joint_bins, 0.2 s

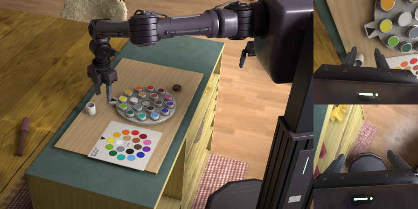R joints 4 12 -45 118 2 -102 44, 376 -24 87, 27 1 -96, 1 -100 -1, 110. L joints 72 97 -97 77 -67 8 27, 278 637 76, 0 0 -100, -71 -71 0, 46. Torso joints 720. Base. Camera -1139 719 1100, 78 -16 -61, -19 -98 2

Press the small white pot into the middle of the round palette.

128 128 128 128 128 128 128 255 124 126 127 105 130 139 122 106 128 128 128 128
